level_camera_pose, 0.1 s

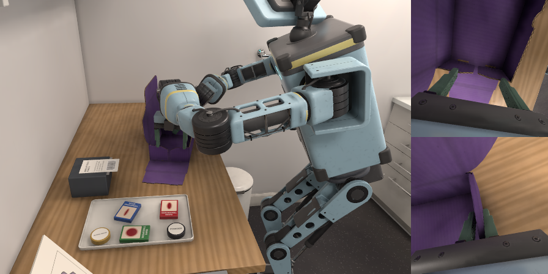R -108 582 1205, -56 83 4, 6 0 100, 16. L -104 531 979, 0 100 1, 100 0 -8, 87. Base. Camera 1409, 2 45 89, 100 -4 0
R473645551444583504506500600016 L474633495500600501600500492087 B500500500

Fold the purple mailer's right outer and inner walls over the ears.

R473647552444583504506500600008 L474637494500600500600500492088
